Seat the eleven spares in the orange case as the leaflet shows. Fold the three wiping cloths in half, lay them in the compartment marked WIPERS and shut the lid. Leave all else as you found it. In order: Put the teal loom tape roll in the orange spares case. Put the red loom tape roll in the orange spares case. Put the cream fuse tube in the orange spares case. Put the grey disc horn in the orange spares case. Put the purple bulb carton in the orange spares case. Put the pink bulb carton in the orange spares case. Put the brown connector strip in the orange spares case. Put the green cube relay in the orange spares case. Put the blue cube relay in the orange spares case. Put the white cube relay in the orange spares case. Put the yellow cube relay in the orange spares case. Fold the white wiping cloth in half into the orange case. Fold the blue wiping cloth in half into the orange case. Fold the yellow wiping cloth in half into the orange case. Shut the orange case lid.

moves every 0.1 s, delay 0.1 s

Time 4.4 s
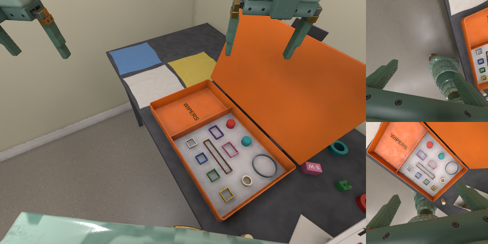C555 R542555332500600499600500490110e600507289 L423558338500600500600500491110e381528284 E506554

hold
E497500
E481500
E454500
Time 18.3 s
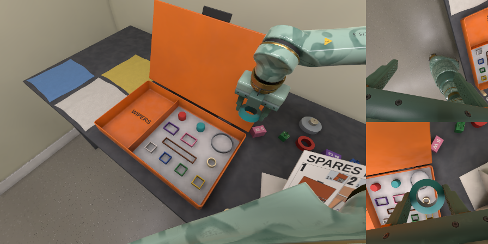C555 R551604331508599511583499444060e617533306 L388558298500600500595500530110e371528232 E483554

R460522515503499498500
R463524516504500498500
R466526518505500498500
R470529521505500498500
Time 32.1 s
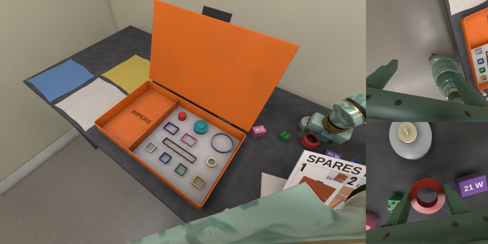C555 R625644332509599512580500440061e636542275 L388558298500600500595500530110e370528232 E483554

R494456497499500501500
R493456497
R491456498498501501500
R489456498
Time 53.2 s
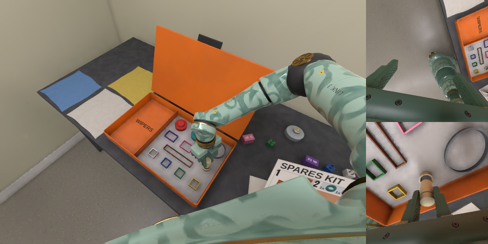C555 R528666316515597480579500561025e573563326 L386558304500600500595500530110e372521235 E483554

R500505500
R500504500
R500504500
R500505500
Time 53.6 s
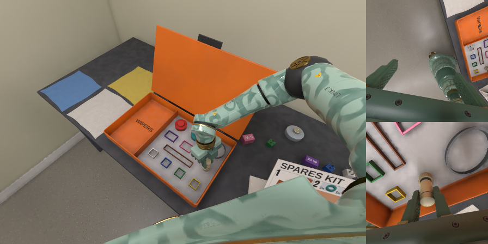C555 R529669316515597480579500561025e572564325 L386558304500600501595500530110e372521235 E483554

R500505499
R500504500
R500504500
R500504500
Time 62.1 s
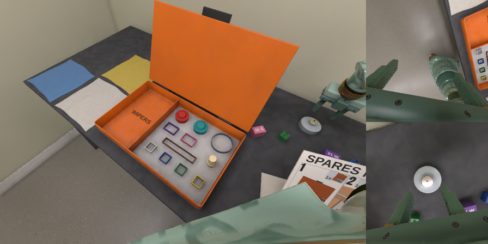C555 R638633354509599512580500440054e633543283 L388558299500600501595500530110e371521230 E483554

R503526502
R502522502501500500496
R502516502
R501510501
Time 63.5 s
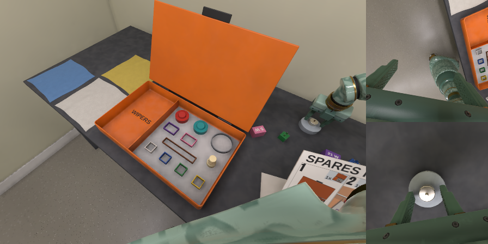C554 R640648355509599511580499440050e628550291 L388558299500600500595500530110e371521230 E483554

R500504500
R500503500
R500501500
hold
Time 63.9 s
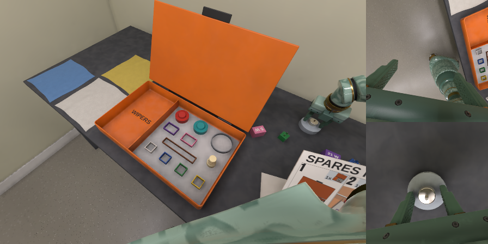C554 R640650355509599511580499440050e627551292 L388558299500600501595500530110e371521230 E483554

hold
R500499500500500500492
hold
R501500500500500500492
hold
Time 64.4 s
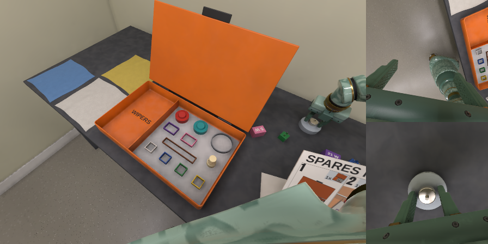C554 R640649355509599511580499440042e627551292 L388558299500600500595500530110e371521230 E483554

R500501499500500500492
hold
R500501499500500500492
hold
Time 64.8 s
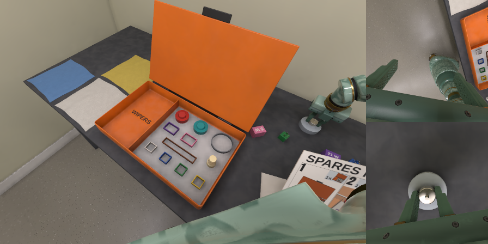C554 R640649356509599512580500440030e627551292 L388558299500600500595500530110e371521230 E483554

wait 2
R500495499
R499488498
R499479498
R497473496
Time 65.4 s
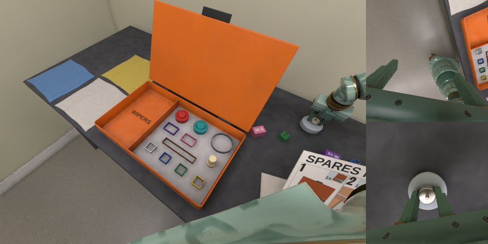C555 R640646355509599512580499440030e628550290 L388558299500600500595500530110e371521230 E483554

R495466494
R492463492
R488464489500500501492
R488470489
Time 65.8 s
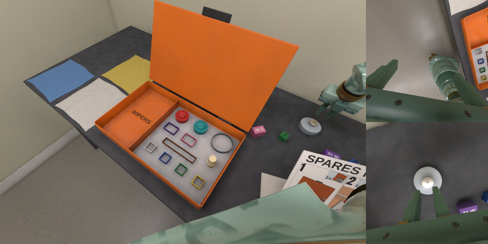C554 R637631352510599512580500440023e633543283 L388558299500600500595500530110e371521230 E483554

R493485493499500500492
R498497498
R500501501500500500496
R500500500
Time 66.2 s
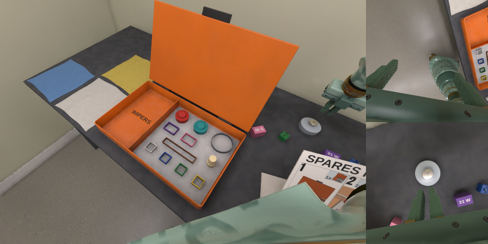C555 R635625350510599512580499440002e635540278 L388558299500600500595500530110e371521230 E483554

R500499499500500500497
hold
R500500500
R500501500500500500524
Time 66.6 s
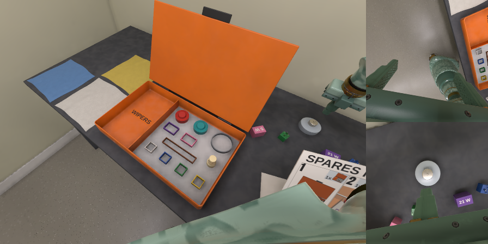C554 R635625350510599512580500440000e635540278 L388558299500600501595500530110e371521230 E483554

R501503500
R502506501499500501540
R503510502499500501524
R504514503499500501525
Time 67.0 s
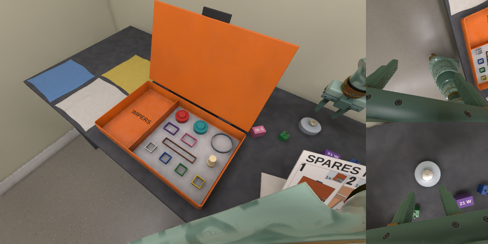C554 R635627351509599511580500440048e634541279 L388558299500600501595500530110e371521230 E483554

R505518504498500501500
R505520505498500502524
R506521505498500502500
R506521504498500502505
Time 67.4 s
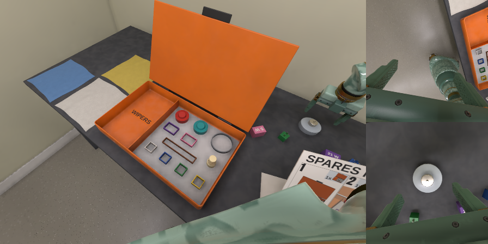C555 R637636352506599508580500440095e632544284 L388558299500600501595500530110e371521230 E483554

R504522503
R503521502
R502518502
R501515501
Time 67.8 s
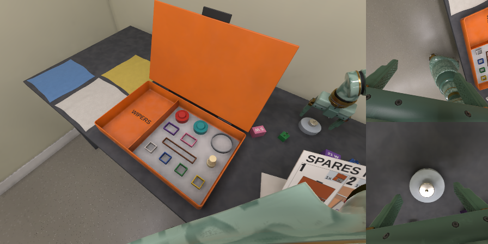C555 R639645354505600506580500440100e628549290 L388558299500600501595500530110e371521230 E483554

R500511500
R501507500
R500504500
R500501500
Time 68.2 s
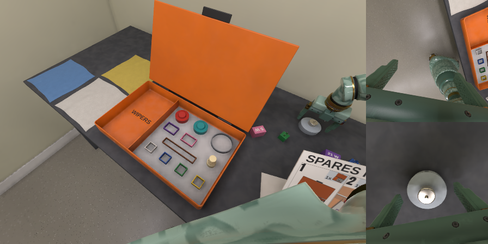C554 R639650354505600507580500440100e626553293 L388558299500600501595500530110e371521230 E483554

hold
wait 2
R500501500
R500503500
R500505500
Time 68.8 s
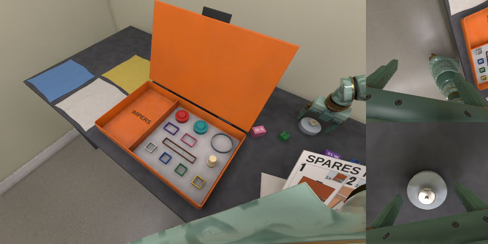C554 R639650354505600507580500440100e626553293 L388558299500600500595500530110e371521230 E483554

R500505500
R501505500
R500505500
R500505499
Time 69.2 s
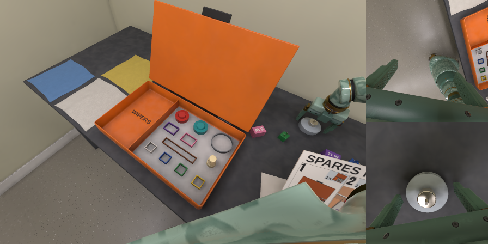C555 R640653354505600507580500440100e625555294 L388558299500600500595500530110e371521230 E483554

R501505499
R501504500
R500503500500499500500
hold
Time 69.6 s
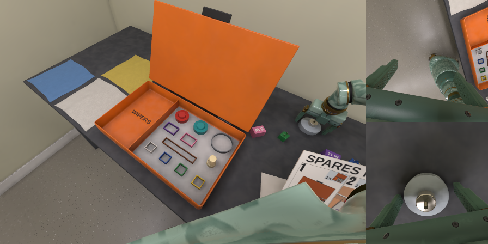C554 R640655354505600507580500440100e624556295 L388558299500600501595500530110e371521230 E483554

hold
R500499500
hold
R500500500500500500494
hold
R500499499500500500494
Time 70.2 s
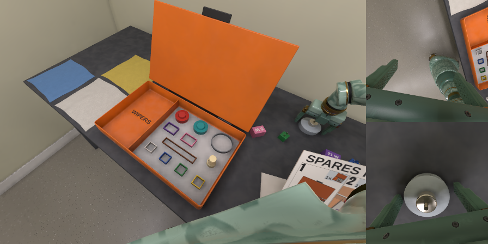C555 R640656354505600507580500440094e624556295 L388558299500600500595500530110e371521230 E483554

R500499499
R500500500500500500494
R500500500
R500499500500500500494
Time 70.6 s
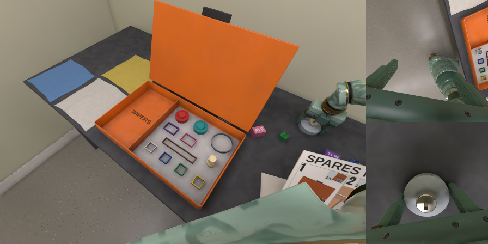C554 R640656354505600506580500440082e624556295 L388558299500600501595500530110e371521230 E483554

hold
R500499499500500500494
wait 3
R500499500
hold
R500497500
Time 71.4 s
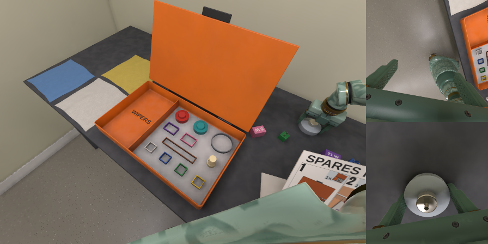C555 R640656354505600506580500440078e624556295 L388558299500600500595500530110e371521230 E483554

R500495500
R500492499
R499490499
R499489499
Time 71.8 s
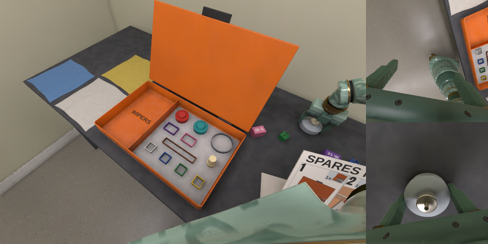C555 R639653354505600506580500440078e624555294 L388558299500600500595500530110e371521230 E483554

R500490499
R500492499
R499494499
R499496499
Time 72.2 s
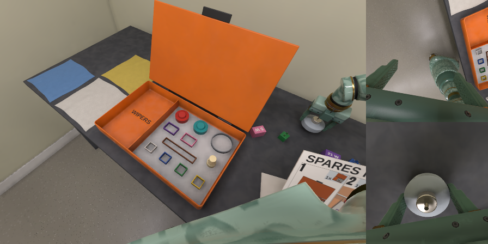C555 R639650354505600506580500440078e626553293 L388558299500600500595500530110e371521230 E483554

hold
R500499500
hold
R500498499
R500493499
R499487498
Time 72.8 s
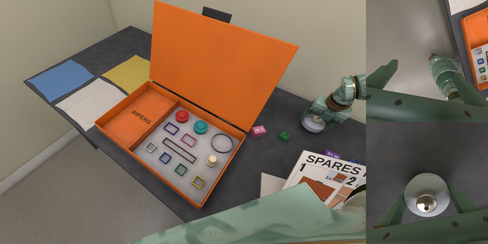C555 R639649354505600506580500440078e627552292 L388558299500600500595500530110e371521230 E483554

R497481496
R495475495
R492469492
R488465489
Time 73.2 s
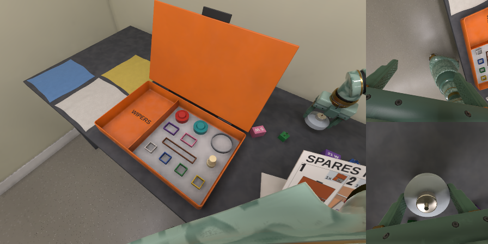C555 R638641352505600507580500440078e630547288 L388558299500600500595500530110e371521230 E483554

R485465486
R482467484
R480469483
R479470482
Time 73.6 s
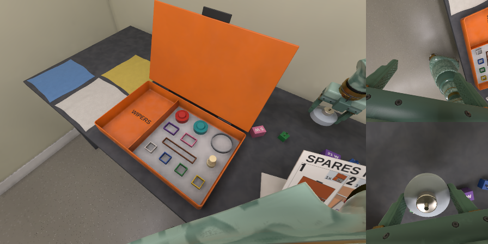C555 R632626347505600507580500440078e635540278 L388558299500600500595500530110e371521230 E483554

R478471481
R477472481e505494481
R476473481e504496482
R474474482
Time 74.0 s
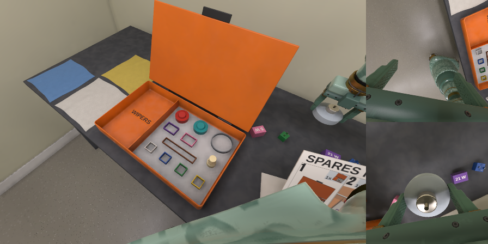C554 R622613339505600507580500440078e638536269 L388558299500600500595500530110e371521230 E483554

R471476483
R469479484499499501500
R467481485499498501500
R465483486500497500500
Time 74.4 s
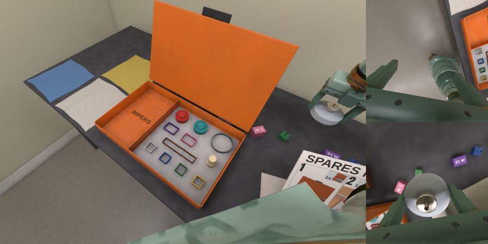C554 R610603331505600507581500441078e638534264 L388558299500600500595500530110e371521230 E483554

R464484487500497500500
R463485488499497501500
R463488489499497501500
R462490490500496501500
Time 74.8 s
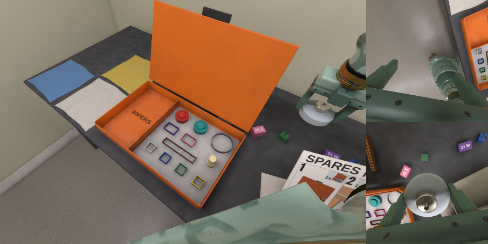C554 R595596325505600507583500444078e638534266 L388558299500600500595500530110e371521230 E483554

R461495492500495500500
R460500495499494500500
R460506498499492501500
R461511501500489501500
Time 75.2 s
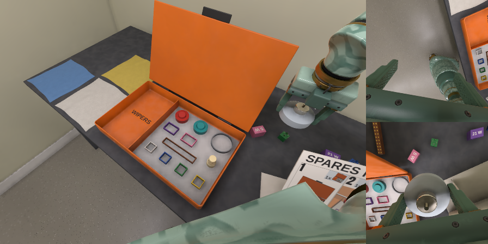C554 R578594322505600507587499450078e635537278 L388558299500600501595500530110e371521230 E483554

R464515503500488500500
R465518504500489500500e481512534
R465519505500490500500e478513533
R466519506501489500500e477515530
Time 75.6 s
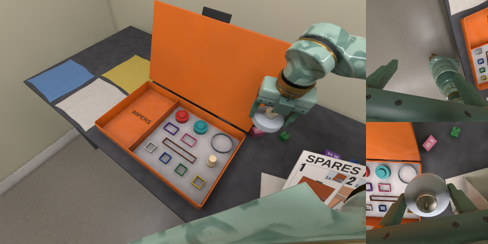C555 R561601323503600507594499465078e627543293 L388558299500600500595500530110e371521230 E483554

R468522506500489501500
R471524507500489501500
R478529509500490500500
R484533511501491500500
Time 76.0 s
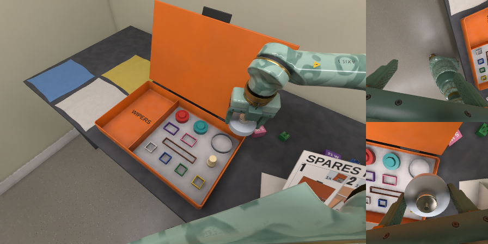C555 R547611326502600507598500481078e616550306 L388558299500600500595500530110e371521230 E483554

R492535511501492501500
R498536511500493501500
R501538511500494500500
R502537509500495500500
